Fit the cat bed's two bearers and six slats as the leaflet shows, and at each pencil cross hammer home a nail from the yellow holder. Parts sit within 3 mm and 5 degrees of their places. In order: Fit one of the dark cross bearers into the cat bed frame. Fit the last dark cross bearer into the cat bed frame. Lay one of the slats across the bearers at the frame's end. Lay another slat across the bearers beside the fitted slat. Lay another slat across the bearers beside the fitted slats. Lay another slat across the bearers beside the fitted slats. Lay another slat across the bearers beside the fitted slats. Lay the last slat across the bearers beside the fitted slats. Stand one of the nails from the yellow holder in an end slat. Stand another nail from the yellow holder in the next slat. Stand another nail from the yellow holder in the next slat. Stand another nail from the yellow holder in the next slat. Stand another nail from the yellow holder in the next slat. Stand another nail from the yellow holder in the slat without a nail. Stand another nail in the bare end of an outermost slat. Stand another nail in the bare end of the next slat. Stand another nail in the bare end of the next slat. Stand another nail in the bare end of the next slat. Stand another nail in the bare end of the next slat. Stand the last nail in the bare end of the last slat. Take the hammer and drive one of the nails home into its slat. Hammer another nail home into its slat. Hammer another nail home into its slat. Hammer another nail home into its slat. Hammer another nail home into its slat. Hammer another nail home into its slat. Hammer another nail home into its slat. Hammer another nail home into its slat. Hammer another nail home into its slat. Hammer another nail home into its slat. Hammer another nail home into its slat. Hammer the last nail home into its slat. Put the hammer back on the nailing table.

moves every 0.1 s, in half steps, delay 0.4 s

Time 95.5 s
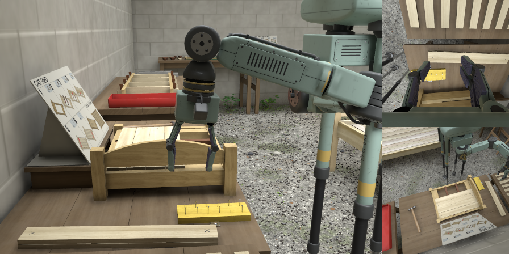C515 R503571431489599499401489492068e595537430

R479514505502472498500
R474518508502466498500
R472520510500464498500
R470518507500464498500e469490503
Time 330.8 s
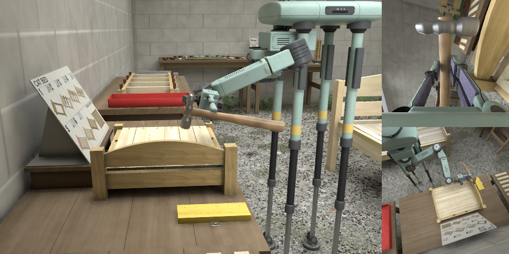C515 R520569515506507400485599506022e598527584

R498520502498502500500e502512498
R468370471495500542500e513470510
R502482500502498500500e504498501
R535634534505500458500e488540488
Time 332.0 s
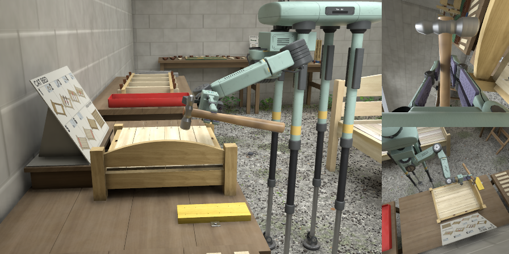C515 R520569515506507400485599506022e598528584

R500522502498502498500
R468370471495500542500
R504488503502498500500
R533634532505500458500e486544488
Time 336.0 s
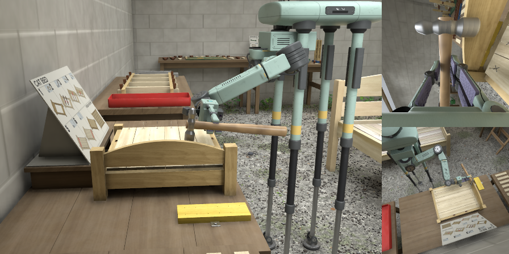C515 R522580517511507401494600506022e594531583

R468376471494498540500
R491442491502498514500
R535626534506500460500
R513568510501502484500
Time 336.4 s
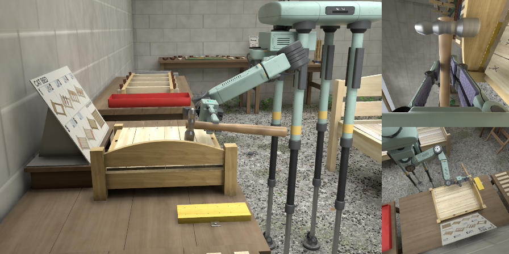C515 R522580517510507401494600506022e594531583

R469376469493500541500
R493448493502498514500
R535626534506500460500
R510564512501502484500
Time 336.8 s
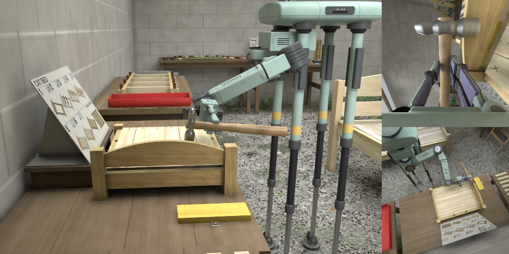C515 R522580517511507401495600507022e594531583

R467370468493500543500
R493448491502498514500
R535634534507500459500
R511564510501502484500e499524494
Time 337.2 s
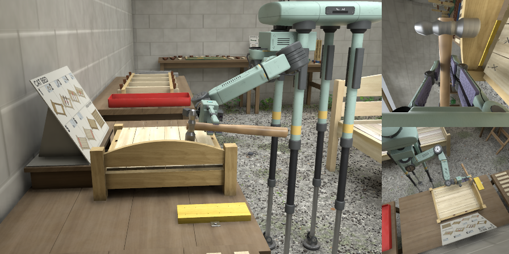C515 R522581517511507401496600507022e594531583

R468376471496500540500e517472509
R493444491502498514500
R535632534506500460500
R511562510498502486500
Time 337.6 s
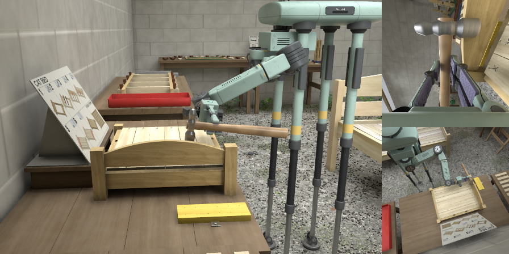C515 R522580517510507401494600506022e593531583

R467362468493500541500
R480378489500498522500
R513532532505500470500
R520606538505502458500
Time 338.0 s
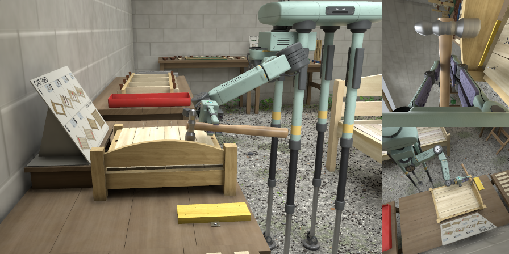C515 R522581517510507401495600507022e594532583

R509564518501500482500
R505524505
hold
R500502500
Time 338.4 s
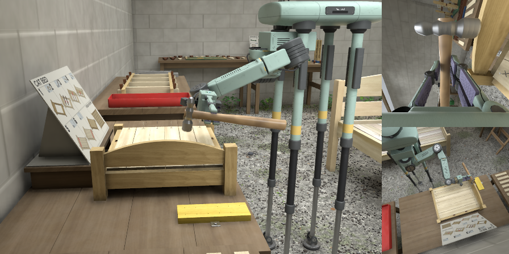C515 R520570517510507401491599506022e594526584

hold
hold
R480424473497494532500
R471382455496488552500
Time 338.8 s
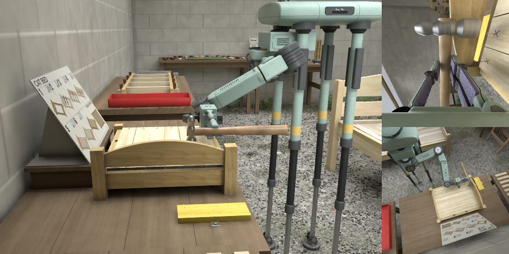C515 R521578519511507401499600507022e592529583

R504510488499488508500
R539666535506496452500
R512566514501502482500
R466366470493500541500
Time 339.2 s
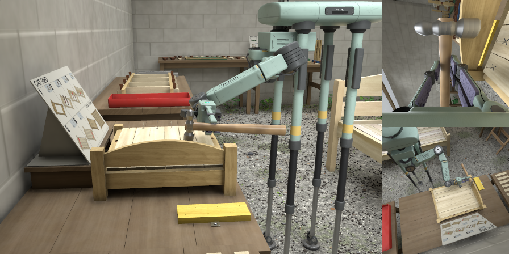C515 R518569515513507401485599505022e593529583

R491446491500498512500
R533630534504500460500
R512566512501502484500
R468374471494500540500e517466509
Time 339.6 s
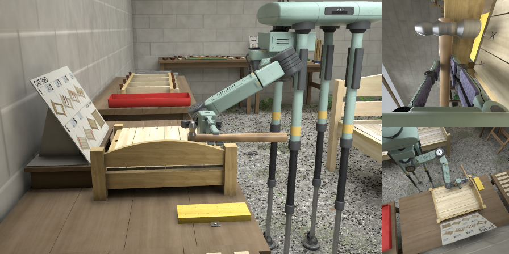C515 R519577516516506401489599505023e590533582

R491446491502500514500
R535630532506502460500
R510564512501502484500
R468376473494500540500
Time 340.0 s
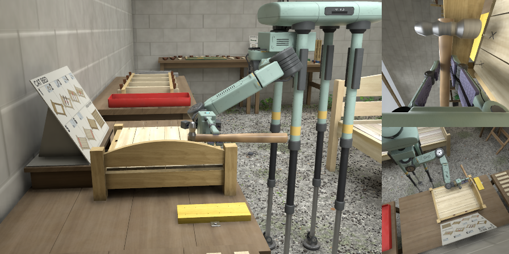C515 R519577516516506401489599504022e589533582

R489442490500498514500
R535628532506500460500
R511562510500502486500
R468374471493500541500
